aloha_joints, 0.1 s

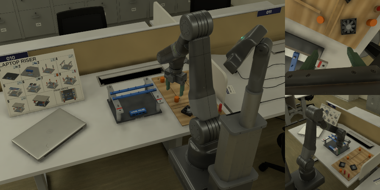R joints -6 26 104 0 50 -115, 455 -26 149, 0 1 -100, -86 -51 0, 75. Torso joints 454. Base. Camera -843 581 1213, 75 -25 -61, -33 -94 -2
[-0.098, 0.459, 1.810, 0.006, 0.870, -2.015, 0.68, 0.454, 0.000, 0.000, 0.000]

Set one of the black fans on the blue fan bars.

[-0.044, 0.489, 1.853, 0.003, 0.800, -2.075, 0.68, 0.454, 0.000, 0.000, 0.000]
